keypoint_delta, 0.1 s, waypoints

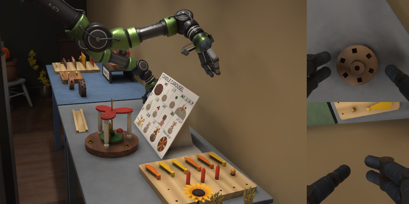R 241 299 1273, 47 85 -24, -18 36 92, 19, tips 0 -19 146, 12 18 146, -12 18 147. L 26 650 1900, 9 97 22, 93 0 -37, 74, tips 0 46 145, 12 -44 147, -12 -44 147. Base. Camera 685, 1 32 95, 100 -3 0

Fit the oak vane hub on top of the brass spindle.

R500499500499503505500500496t500500501i500500500m500499500 L502516501502501496495499501t500500500i500500500m500500500 B500501500
